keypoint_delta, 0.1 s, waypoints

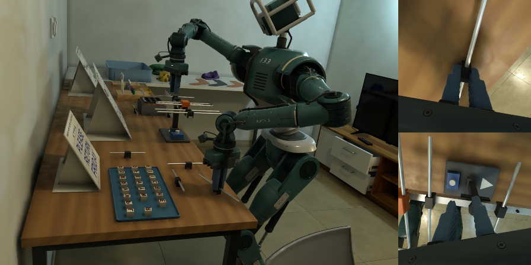R -75 288 1499, 0 100 1, -62 0 78, 23. L 113 482 1012, -1 100 0, 81 1 59, 13. Base. Camera 509, 3 30 95, 99 -11 0

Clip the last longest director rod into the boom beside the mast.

R480500511500500498500500498 L500470510490500493510500507 B500500500
